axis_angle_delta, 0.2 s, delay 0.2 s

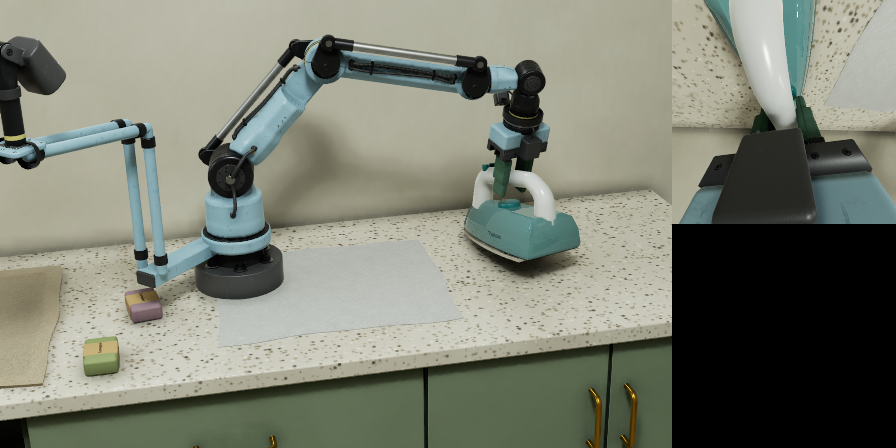R 364 337 137, -20 9 -98, -47 -88 1, 34. Camera 1200 -1375 844, -54 75 -38, 82 57 -4

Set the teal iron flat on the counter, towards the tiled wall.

position: 2.3 7.6 -0.4; rotation: 0.02 0.01 -1.00 14.4; gripper: 0.0
